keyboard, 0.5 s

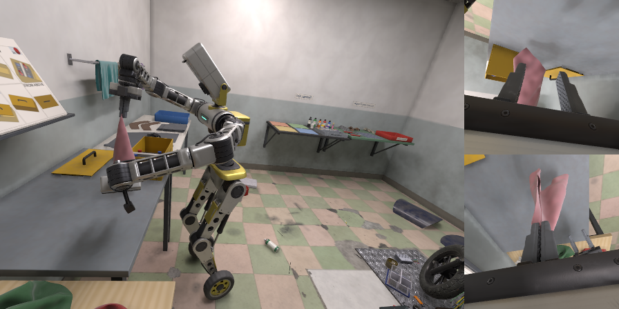R -431 216 889, -8 98 -17, 99 9 4, 2. L -339 430 665, -34 64 69, -90 -1 -44, 46. Base. Camera 1400, 5 35 94, 99 -13 0

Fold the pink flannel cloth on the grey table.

R> d2 k2 e25 l4 z3 L> a1 f1 w6 q1
